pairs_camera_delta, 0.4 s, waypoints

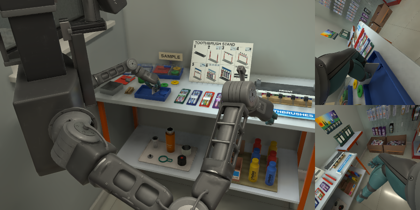R 313 17 983, -4 17 98, 97 25 0, 96, tips 15 -12 123, 21 106 124, 4 106 125, -13 107 122. L -15 -96 1788, 26 56 78, -93 -8 36, 0, tips 14 -38 124, 24 -52 126, 6 -53 125, -10 -43 56. Base. Camera 871, -6 -86 -51

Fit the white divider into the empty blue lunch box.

R: position x=+0 y=+0 z=+0 | L: position x=+1 y=-2 z=-1 rotation rx=+1.9 ry=+0.4 rz=-0.5 thumb thumb_x=+4 thumb_y=-8 thumb_z=-3 index index_x=-1 index_y=+4 index_z=-2 middle middle_x=-1 middle_y=+4 middle_z=-2 ring ring_x=+0 ring_y=+0 ring_z=+0
